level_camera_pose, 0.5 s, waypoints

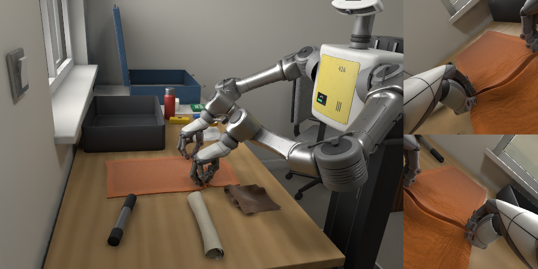R -17 534 1152, 0 100 0, -97 0 -26, 3, tips 18 43 132, 25 63 134, 7 62 133, -11 46 61. L 34 534 956, -2 100 0, 97 2 25, 4, tips 18 -44 132, 25 -64 134, 6 -64 133, -11 -44 64. Base. Camera 551, 2 36 93, 100 -5 0
R496633538500600500403500474003t500500500i500500500m500500500r500500500 L509634489498600500597502525004t500500500i500500500m500500500r500500500 B500500500

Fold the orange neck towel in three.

R495634538500600500403500474000t502522491i498488496m499489496r500500499 L508635489499600499597501525000t502478492i499511497m500511496r500498496
